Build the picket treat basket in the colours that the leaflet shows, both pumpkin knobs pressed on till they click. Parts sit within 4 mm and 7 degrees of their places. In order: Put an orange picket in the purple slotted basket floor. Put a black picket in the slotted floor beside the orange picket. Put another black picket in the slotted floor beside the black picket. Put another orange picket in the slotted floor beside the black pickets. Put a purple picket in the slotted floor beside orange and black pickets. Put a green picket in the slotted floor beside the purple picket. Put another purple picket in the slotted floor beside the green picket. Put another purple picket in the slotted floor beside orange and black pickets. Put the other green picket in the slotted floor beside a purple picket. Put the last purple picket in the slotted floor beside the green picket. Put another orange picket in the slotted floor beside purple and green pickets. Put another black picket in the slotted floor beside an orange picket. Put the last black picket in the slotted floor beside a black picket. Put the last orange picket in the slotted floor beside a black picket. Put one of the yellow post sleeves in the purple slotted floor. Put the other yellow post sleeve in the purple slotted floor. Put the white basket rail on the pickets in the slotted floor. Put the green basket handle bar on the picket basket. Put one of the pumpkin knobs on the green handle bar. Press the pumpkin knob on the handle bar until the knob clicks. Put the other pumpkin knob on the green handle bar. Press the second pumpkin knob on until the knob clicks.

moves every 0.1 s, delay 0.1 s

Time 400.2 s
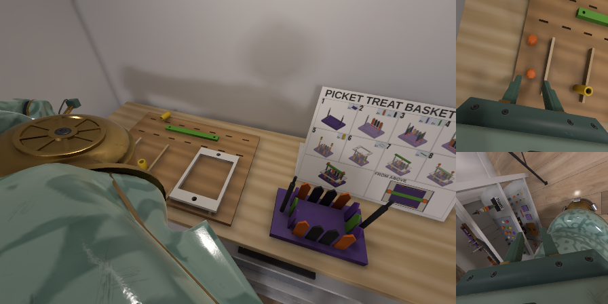C546 R562709183522575562463565434034e558597134 L396617364514590541595500468042e386525283 E554547

hold
hold
hold
hold
L510497498500504500500e502493502
L520495495500509500500e503486505
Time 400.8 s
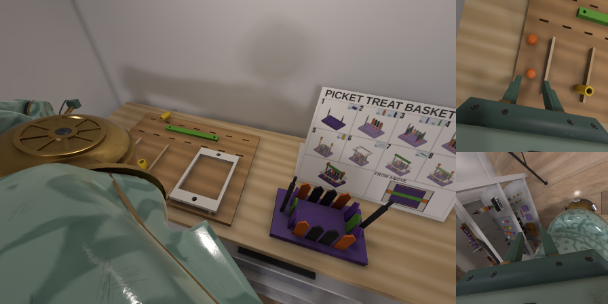C546 R562709183522575562463565434034e558598134 L396617364515590541595500467042e387524283 E554547

L530494492500513500500e505481508
L536493490500516500500e506478510
L540493489500517499500e507480510
L541492488500518499500e505486507
L540493488500517500500e503492504
